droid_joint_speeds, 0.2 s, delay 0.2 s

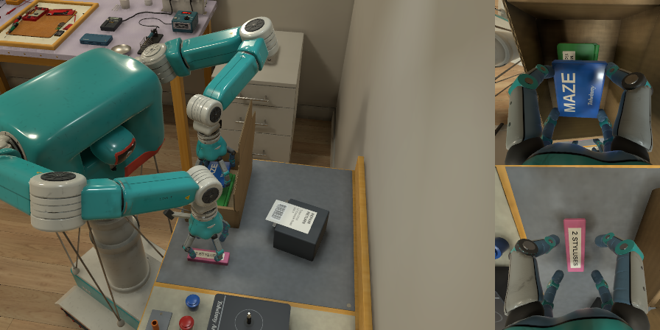R joints 110 32 -101 86 112 -69 -2, 481 -50 849, 0 0 -100, 33 94 0, 70, tips 0 -42 123, 41 0 123, 0 41 123, -41 0 123. L joints 106 55 -88 127 -82 78 162, 361 143 884, 7 5 -100, 34 94 7, 92, tips 0 55 124, 49 0 124, 0 -51 124, -54 0 124. Torso joints 328. Base. Camera 933 -542 1735, -41 61 -68, 82 57 0

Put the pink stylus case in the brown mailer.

[-0.11, -0.08, -0.05, -0.06, -0.08, 0.09, 0.01, 0.52, 0.000, 0.011, -0.002, -0.007, 0.000, 0.000, 0.000, -0.007, 0.000, 0.007, 0.000, 0.000, -0.08, -0.06, -0.15, 0.01, -0.18, -0.12, 0.07, 0.38, 0.000, 0.000, 0.000, 0.000, 0.000, 0.000, 0.000, 0.000, 0.000, 0.000, 0.000, 0.000, 0.003, 0.000, 0.000, 0.00]
